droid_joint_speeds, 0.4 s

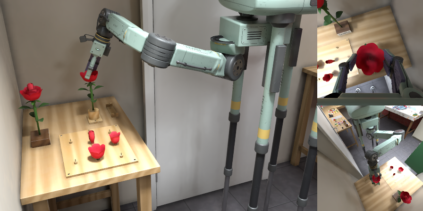R joints -35 108 78 104 92 86 -64, 767 -178 219, 42 -6 -91, -13 -99 0, 68. Torso joints 619. Base. Camera 696 1138 635, -16 -90 -41, -98 18 -1

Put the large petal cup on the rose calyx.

[0.00, -0.01, 0.01, 0.01, 0.01, -0.01, 0.00, 0.44, 0.000, 0.000, 0.000, 0.000]
